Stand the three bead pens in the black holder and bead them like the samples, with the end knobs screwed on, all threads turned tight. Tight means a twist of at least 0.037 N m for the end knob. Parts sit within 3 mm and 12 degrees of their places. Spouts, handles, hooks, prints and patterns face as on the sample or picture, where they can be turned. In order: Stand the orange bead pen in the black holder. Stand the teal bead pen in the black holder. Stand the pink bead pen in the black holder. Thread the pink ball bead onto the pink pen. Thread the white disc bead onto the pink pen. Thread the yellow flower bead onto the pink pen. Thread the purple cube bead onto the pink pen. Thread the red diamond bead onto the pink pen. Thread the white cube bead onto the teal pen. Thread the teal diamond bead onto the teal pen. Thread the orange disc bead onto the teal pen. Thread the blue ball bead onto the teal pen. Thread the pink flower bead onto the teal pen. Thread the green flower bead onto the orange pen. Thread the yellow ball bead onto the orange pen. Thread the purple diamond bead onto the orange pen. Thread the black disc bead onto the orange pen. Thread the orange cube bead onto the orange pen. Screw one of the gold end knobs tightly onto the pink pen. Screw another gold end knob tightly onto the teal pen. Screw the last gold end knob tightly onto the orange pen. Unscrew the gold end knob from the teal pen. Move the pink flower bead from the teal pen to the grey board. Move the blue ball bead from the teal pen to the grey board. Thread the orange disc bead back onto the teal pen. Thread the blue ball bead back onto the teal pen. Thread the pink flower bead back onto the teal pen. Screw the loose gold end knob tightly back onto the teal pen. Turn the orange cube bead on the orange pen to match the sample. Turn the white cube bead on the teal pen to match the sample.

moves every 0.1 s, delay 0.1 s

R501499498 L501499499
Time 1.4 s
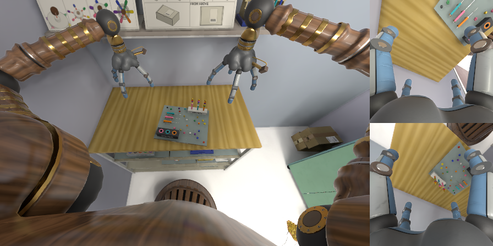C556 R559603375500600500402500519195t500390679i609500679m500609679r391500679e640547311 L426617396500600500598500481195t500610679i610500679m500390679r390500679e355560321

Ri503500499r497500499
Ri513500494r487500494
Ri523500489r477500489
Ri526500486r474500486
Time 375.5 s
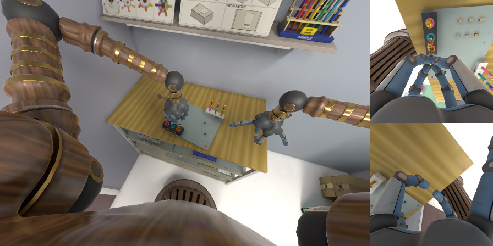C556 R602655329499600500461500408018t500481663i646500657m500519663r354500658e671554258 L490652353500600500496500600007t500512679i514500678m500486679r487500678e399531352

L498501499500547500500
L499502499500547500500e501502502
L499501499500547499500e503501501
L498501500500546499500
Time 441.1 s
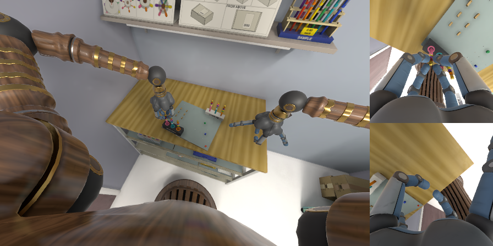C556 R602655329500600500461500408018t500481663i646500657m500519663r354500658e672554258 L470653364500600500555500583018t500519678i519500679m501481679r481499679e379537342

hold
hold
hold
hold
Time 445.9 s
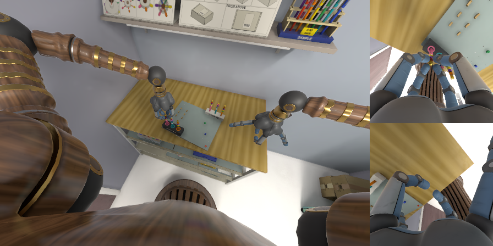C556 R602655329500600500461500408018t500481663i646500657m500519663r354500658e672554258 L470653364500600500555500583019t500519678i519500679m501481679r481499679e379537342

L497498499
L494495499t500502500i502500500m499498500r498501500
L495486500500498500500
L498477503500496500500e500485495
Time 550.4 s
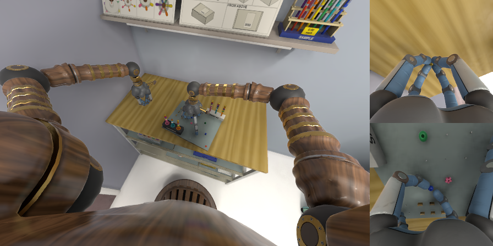C557 R514689382500600499402500480015t500483663i646500658m500517663r354500658e601587333 L425677411500600500598500478008t500513678i513500678m499486678r486501678e366567333

R501500499m500499500
Rt500501498i497500502m500497498r502500502
Ri495500504r505500504
Rt500502499i493500506m500496498r506500505
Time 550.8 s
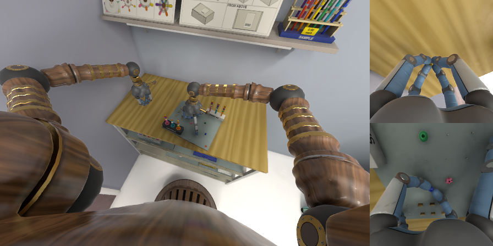C557 R514689383500600500402500480011t500484662i643500660m500515663r356500659e601587333 L425677411500600500598500478008t500513678i513500678m499486678r486501678e366567333

Ri493500506r505500504
R501497499i492500506r506500505
R501495499t500502499i495500504r506500505
R500493499i497500502
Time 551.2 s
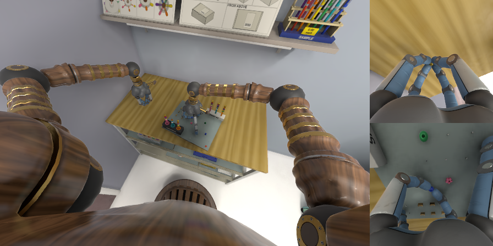C557 R514688383500600500402500480010t500485663i635500666m500514663r363500665e601587333 L425677411500600500598500478008t500513678i513500678m499486678r486501678e366568333

R500490498i497500502r502500501
R497481496i498500501r499500499e498490503
R491470493i498500501r499500499e496483505
R480459486r502500501e492479507
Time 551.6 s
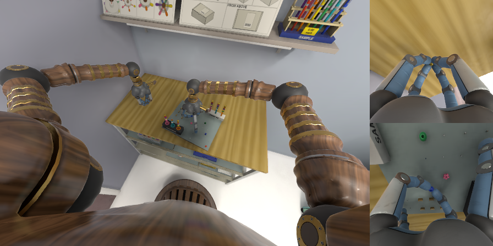C557 R512680381500600500402500480010t500485663i632500668m500514663r364500666e601582334 L425677411500600500598500478008t500513678i513500678m499486678r486501678e366568333

R471453480e488477508
R465452476500500500500e482479509
R461455474r502500501e475481510
R459461472e471482510
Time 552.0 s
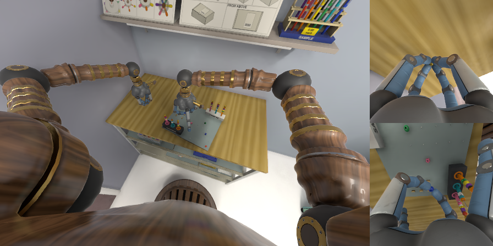C557 R497659371500600501402500480010t500485663i632500668m500514663r368500668e594571338 L425677411500600500598500478008t500513678i513500678m499486678r486501678e366568333

R459467472
R465480475
R474492482
R487498490
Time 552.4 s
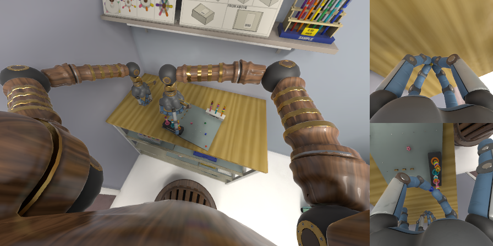C556 R481650361500600500402500480010t500485663i632500668m500514663r369500668e583567341 L425678411500600500598500478008t500513678i513500678m499486678r486501678e367568333

hold
hold
hold
Lt499496498m501505497r505499497
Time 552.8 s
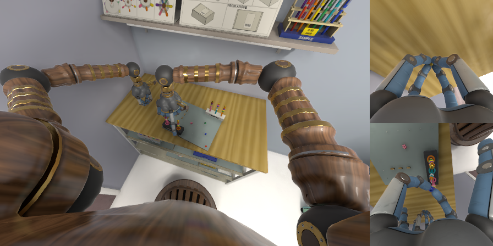C557 R480650360500600500402500480010t500485663i632500668m500514663r369500668e582568341 L425678411500600500598500478008t500513678i513500678m499486678r486501678e366568333

R500503499
R500510499
R501513499
R501510498e498505500
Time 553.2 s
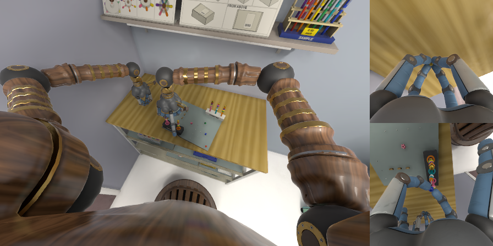C557 R480654361500600500402500480010t500485663i632500668m500514663r369500668e582570341 L425678411500600500598500478008t500513677i514500678m500485678r486500678e367568333

R501507498e499502500
R501505498
R501508498
R501513498
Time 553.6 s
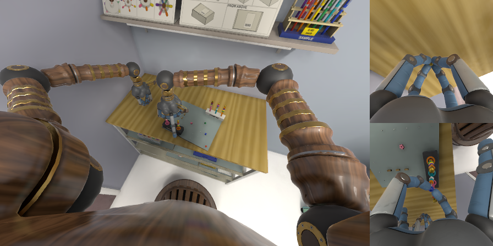C557 R480658360500600500402500480010t500485663i632500668m500514663r369500668e582571341 L425678411500600500598500478008t500513677i514500678m500485678r486500678e366568333

R501513498t500501499m500499499
R501508499t500499500m500499500
Rm500501500
Rt500498500m500502500
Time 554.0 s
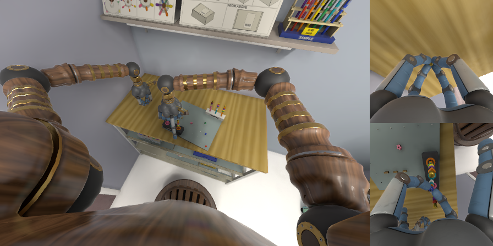C557 R480662360500600500402500480011t500484663i632500668m501515663r369500668e581574341 L425678411500600500598500478008t500513677i514500678m500485678r486500678e366568333

R500499498t500498500m500503500
Rt500497500m500503500
Ri506500496m500504500r494500496
Ri510500493r490500493
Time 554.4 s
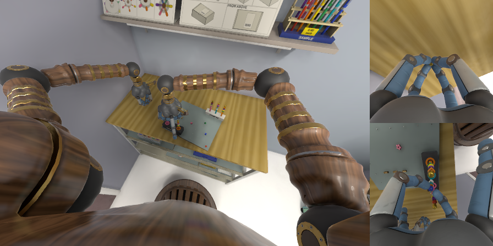C557 R480662360500600500402500480017t500481663i633500668m501518663r368500668e581574341 L425678411500600500598500478008t500513677i514500678m500485678r486500678e366568333

R501491499500501500500i511500492r489500492
R502477499500503500500i508500493r491500493e501488501
R507469500500507500500i505500495e507484500
R515469503500513500500r496500497e512484499
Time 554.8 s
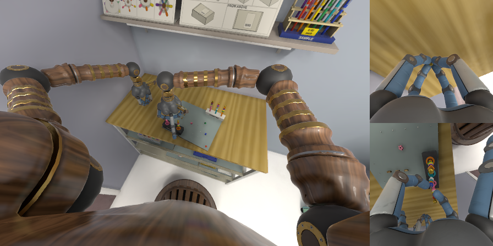C557 R481654360500600500401500485020t500481663i643500660m501520663r356500659e583570341 L425678411500600500598500478008t500513677i514500678m500485678r486500678e367568333

R526485506500517501500i503500498e522493496
R539509511500520500500e532507492
R545528513500521500500e532518490
R544541512500520500500e531525488
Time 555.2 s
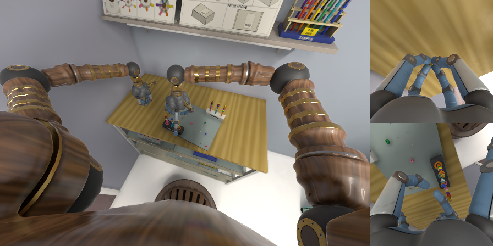C556 R496656365500600500401500515020t500481663i647500657m500520663r355500659e596570338 L425677411500600500598500478008t500513677i514500678m500485678r486500678e366568333

R539547510500517500500r499500499e525528488
R534550509500514500500e520529488
R527546506500510500500e511526491
R516536503500506500500r498500498e505520494
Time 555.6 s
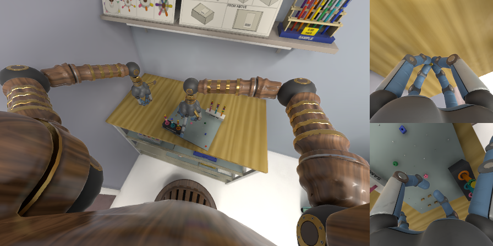C557 R511677370499600499407500536020t500480663i646500658m501520663r356500659e606582332 L425677411500600500598500478008t500513677i514500678m500485678r486500678e366568333

R507522501
R503509499
R501501499501500500500
hold
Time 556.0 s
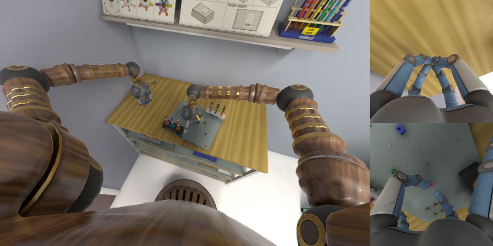C557 R513683370499600500408500538020t500480663i646500658m501520663r356500659e607585332 L425677411500600500598500478008t500513677i514500678m500485678r486500678e366567333

Lt499496498i496500498m500505498r505501498
R501502499
R501507499
R501510499
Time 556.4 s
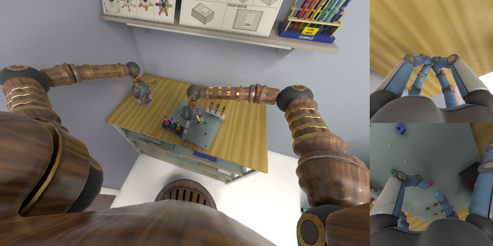C557 R513685371499600500408499538020t500480663i646500658m501520663r356500659e606586331 L425677411500600500598500478008t500513678i514500678m500485678r486501678e366567333

R501509499
R501506499t500506500m499495500r498500498
R501503499501500499500
R501501499m500495500
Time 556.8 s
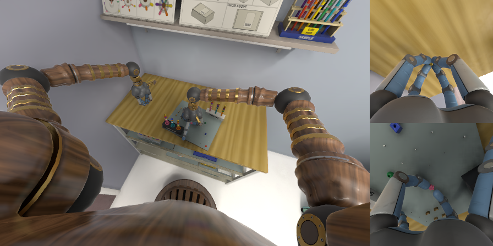C557 R513688371500600500408500539013t500485663i646500658m500517663r356500660e606588331 L425677411500600500598500478008t500513678i514500678m500485678r486501678e366567333

R500500499500500500500t500501499m500498499
Rt500502498i498500502m500497498r500500499
Ri495500504r502500502
R501499498t500503499i494500505r503500502
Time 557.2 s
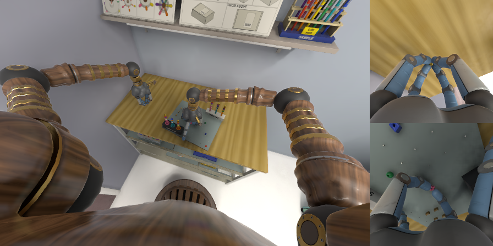C557 R513688371500600500408500539009t500487662i644500660m500515662r359500662e605588331 L425677411500600500598500478008t500513678i514500678m500485678r486501678e366567333

Ri495500504r502500501
R501498499i494500504
R501495499t500501499i494500504r498500499
R501492499i494500504m500497498
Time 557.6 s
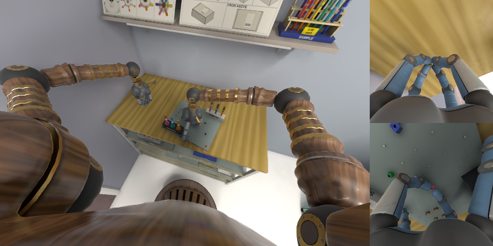C557 R513687371500600500408500538008t500487663i636500665m500515662r366500668e606588331 L425677411500600500598500478008t500513678i514500678m500485678r486501678e366567333

R499486499i496500503r496500497
R497479498e497488504
R491469496500502500500e495483506
R482459493500504500500e490481508
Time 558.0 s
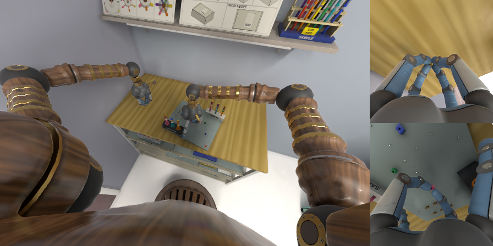C557 R511678370500600500408500540008t500487663i632500668m500515662r362500664e605583333 L425677411500600500598500478008t500513678i514500678m500485678r486501678e366568333

R475455491500509500500e484481510
R470456490500514500500e478483511
R468459489500519500500e477486510
R466463488500523500500e474486510
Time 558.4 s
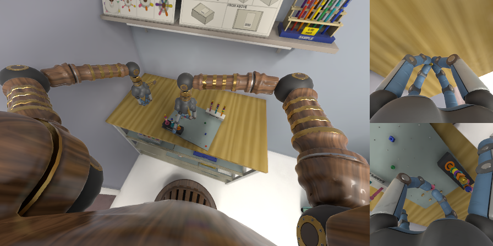C557 R498659366500600501419499558008t500487663i632500668m500515662r362500665e598575337 L425677411500600500598500478008t500513678i514500678m500485678r486501678e366568333

R466471488499525500500
R467480489499526500500
R472488491500523501500
R479495493500518501500
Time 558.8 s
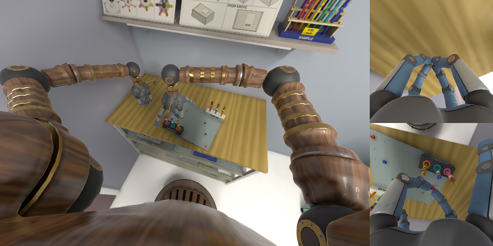C557 R484650362500600500446500584008t500487663i632500668m500515662r362500665e586572340 L425678411500600500598500478008t500513678i514500678m500485678r486501678e367568333

R488499495500511500500e488501502
Re495499501
Lt499496498m499506497r505499497
R501500498500500501500
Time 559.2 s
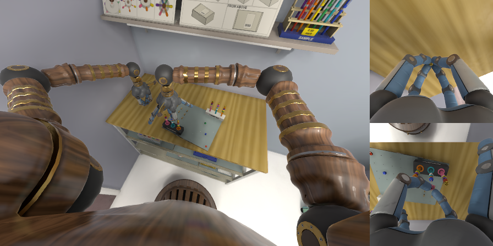C557 R480650361500600500455500589008t500487663i632500668m500515662r362500665e583572341 L425678411500600500598500478008t500513678i514500678m500485678r486501678e367568333

hold
hold
R501506499
R502512499
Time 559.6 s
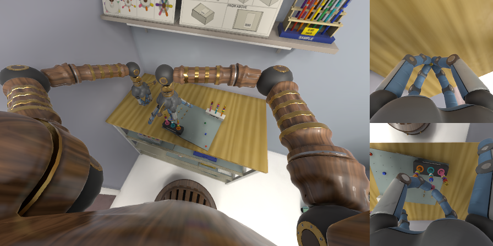C557 R480651361500600500455500589008t500487663i632500668m500515662r362500665e583573341 L425677411500600500598500478008t500513678i514500678m499485678r486500678e366568333

R502512499
R501508499
R501507499
R501508498m500498499
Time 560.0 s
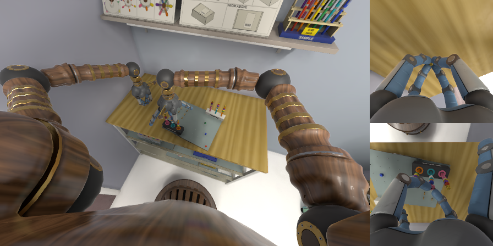C557 R480656361500600500455500589008t500487663i632500668m500515662r362500665e583576340 L425678411500600500598500478008t500513678i514500678m499485678r486500678e366568333

R501506498t500501500m500499500
R501503499t500499500m500501500
R501501499t500498500m500502500
Rt500497500m500503500e497497501
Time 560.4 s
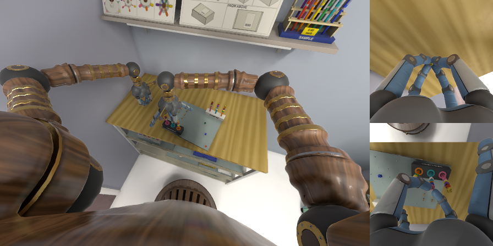C557 R481658361500600500455500589010t500486663i632500668m500515662r362500665e583577340 L425678411500600500598500478008t500513678i514500678m499485678r486500678e366568333

Rt500494500i506500496m500505500r497500497
Ri510500493r495500495
Rt500496500i511500492r493500494 Lt499496498i497500499m501506497r505500498
R501497499i508500493r494500495 L501497499
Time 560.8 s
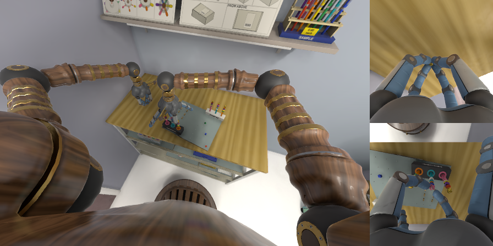C557 R481658361500600500455500589020t500480663i641500662m500520662r358500661e583576340 L425677411500600500598500478008t500513678i514500678m500485678r486500678e366568333

R503486498 L503487497
R506475497i504500497r499500499 L507474493
R516476495i503500497r499500499 L514461486500501500500e498479499
R527483492i505500496e511495498 L521454479e499472499
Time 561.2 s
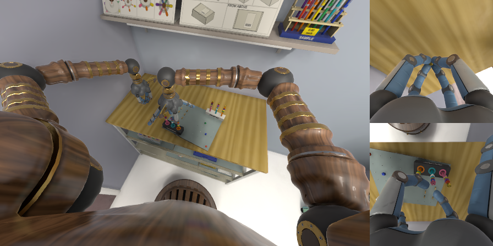C557 R484650360500600500455500589021t500480663i644500660m500520662r355500658e587572340 L428668408500600500597500478008t500513678i514500678m500485678r486500678e365562331

R542492488e537495491 L528454475500501500500e501472500
R555498486e550495485 L532458471499502500500
R561499485500500500500 L537464467499502500500
R562499484 L539473464499502500500
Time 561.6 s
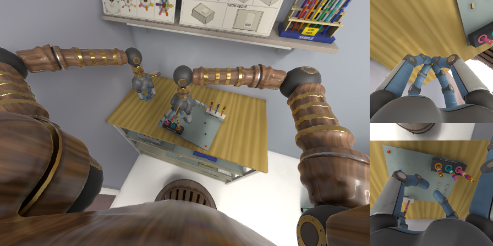C556 R506648355499600501455499589021t500480663i646500657m500520662r354500658e608570333 L441649396500600501597501475008t500513678i514500678m500485678r486500678e365549331

R561500484e554499472 L541484461499503500500e510491509
R561500485e552496468 L543493460499503500500e514494513
R562500485e551496464 L544498459499503500500e518499517
R562500484e550497460 L544500459e519501518
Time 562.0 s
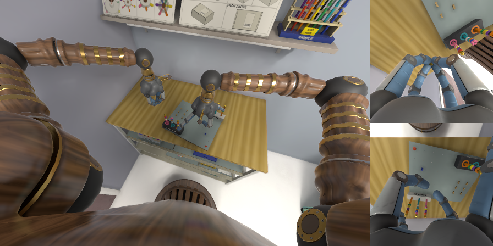C556 R533648348499600501455499589021t500480663i646500657m500520662r354500658e633569319 L460645379499600501596501471008t500513678i514500678m500485678r486500678e370545335

R562500484e547496457 L543499460499502499500e522503519
R561500484e544496453 L540499463499503499500t499496498i496500498m499506497e523504519
R561499484e541495450 L532499470e521503517
R561500484e538493447 L522500479500501500500
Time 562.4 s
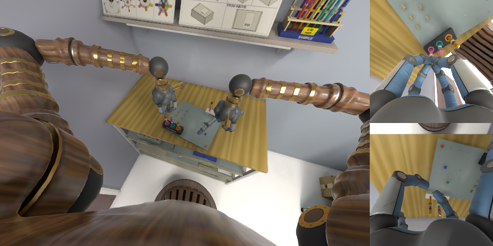C556 R560648342499600501455499589021t500480663i646500657m500520662r354500658e654568297 L477645363500600500595500468008t500513678i514500678m500485678r486500678e378545343

R560500485 L510500489
R557500486 L502500496
R547501487 L499499499499500499500
R536504490e513496468
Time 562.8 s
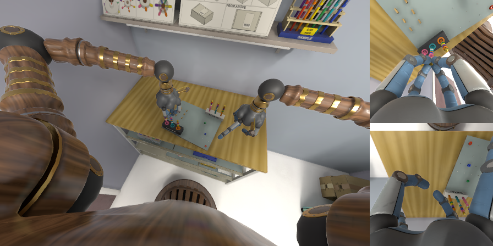C556 R585649336499600501455499589021t500480663i646500657m500520662r354500658e667566272 L479645361500600500595500468008t500513678i514500678m500485678r486500678e380546345

R522513494
R511519497
R504513499
hold
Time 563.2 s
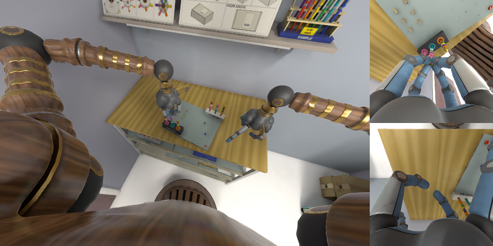C556 R592655335499600500455499589021t500480663i646500657m500520662r354500658e669568266 L479645361500600500595500468008t500513678i514500678m500485678r486500678e380546345

R499499499
hold
hold
L500500499
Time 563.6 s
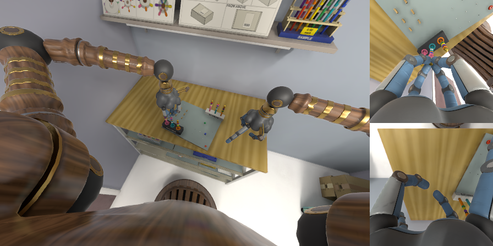C556 R592655335500600500455500589021t500480663i646500657m500520662r354500658e669568266 L479645361500600500595500468008t500513678i514500678m500485678r486500678e380546345

hold
R499499500
L499500499
hold
hold
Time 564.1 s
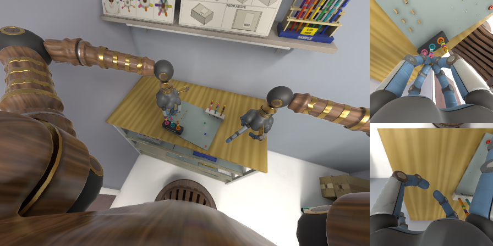C556 R591655335500600500455500589021t500480663i646500657m500520662r354500658e669568267 L479645361500600500595500468008t500513678i514500678m500485678r486500678e380546345

hold
L499507500
L499515500i495500497m500506497
L500514499
L500510499
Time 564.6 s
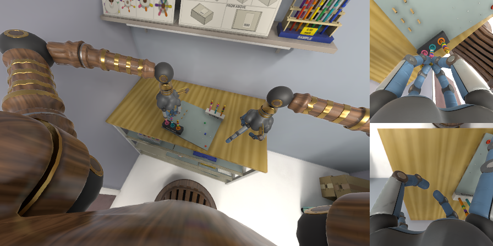C556 R591655335500600500455500589021t500480663i646500657m500520662r354500658e669568267 L479649361500600500595500468008t500513678i514500678m500485678r486500678e381549345

L500506499
L499503499
L499501499
L499501499
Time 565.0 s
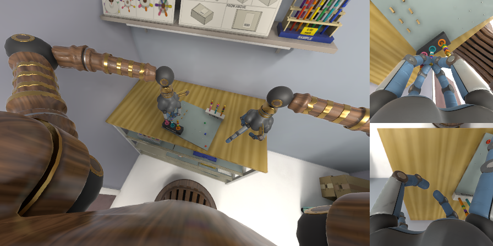C556 R591655335500600500455500589021t500480663i646500657m500520662r354500658e669568267 L479652361500600500595500468008t500513678i514500678m500485678r486500678e381551346

hold
L500501499
hold
hold
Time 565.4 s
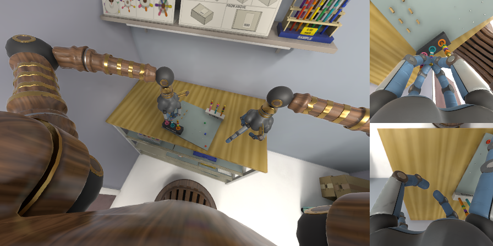C556 R591655335500600500455500589021t500480663i646500657m500520662r354500658e669568267 L480653361500600500595500468007t500513678i514500678m500485678r486500678e381551346

hold
L499500499500520500500m501507496r506500496e502496501
L499500499500539500500i495501497
L499501499500545500500e504496502
R499499499 L499500499500546500500t499496497i494501497
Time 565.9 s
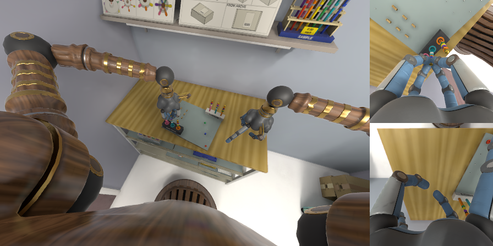C556 R591654335500600500455500589021t500480663i646500657m500520662r354500658e669567267 L479652361500600500576500435007t500513678i514500678m500486678r486500677e381549346

L499500499500546500500e505496502
L499500499500545500500
L499500499500545500500e502497501
L499500498500546500500
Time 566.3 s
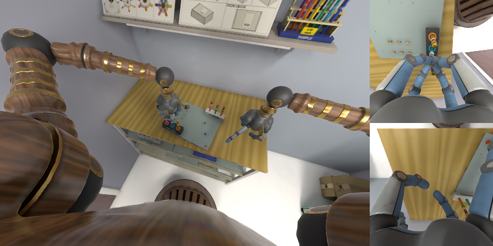C556 R591655335500600500455500589021t500480663i646500657m500520662r354500658e669568267 L479652361500600500515500401007t500513677i513500678m500486678r486500677e382547346

L500500498500546500500e504496502
L500500499500545500500
L500500499500545500500
L499500499500545500500e505497502
